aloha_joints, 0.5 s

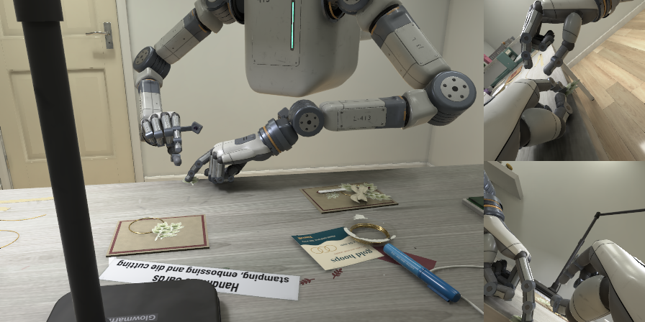R joints 30 51 -76 97 -144 -39 -171, 404 -18 60, 46 76 -45, 23 39 89, 8, tips 15 30 124, 15 64 125, 7 43 74, -10 40 66, -22 39 60. L joints 5 47 -42 119 40 -31 -2, 363 50 -15, 21 -27 -94, -60 72 -34, 0, tips 33 -78 95, 31 -110 121, 6 -41 64, -10 -38 59, -22 -37 55. Torso joints 509. Camera 904 551 296, -73 -60 -32, -63 78 -2
[0.092, 0.828, -0.736, 2.081, 0.693, -0.538, -0.037, 0.00, 0.033, -0.078, 0.095, 0.031, -0.110, 0.121, 0.006, -0.041, 0.064, -0.010, -0.038, 0.059, -0.022, -0.037, 0.055, 0.517, 0.888, -1.330, 1.685, -2.517, -0.675, -2.981, 0.09, 0.015, 0.030, 0.124, 0.015, 0.064, 0.125, 0.007, 0.043, 0.074, -0.010, 0.040, 0.066, -0.022, 0.039, 0.060, 0.509]

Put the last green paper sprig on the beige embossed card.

[0.099, 0.823, -0.744, 2.073, 0.689, -0.563, -0.038, 0.00, 0.033, -0.078, 0.095, 0.029, -0.101, 0.124, 0.006, -0.041, 0.064, -0.010, -0.038, 0.059, -0.022, -0.038, 0.055, 0.355, 0.682, -1.352, 1.176, -2.621, -1.388, -2.951, 0.09, 0.015, 0.030, 0.124, 0.015, 0.063, 0.125, 0.007, 0.044, 0.074, -0.010, 0.040, 0.066, -0.022, 0.039, 0.060, 0.509]
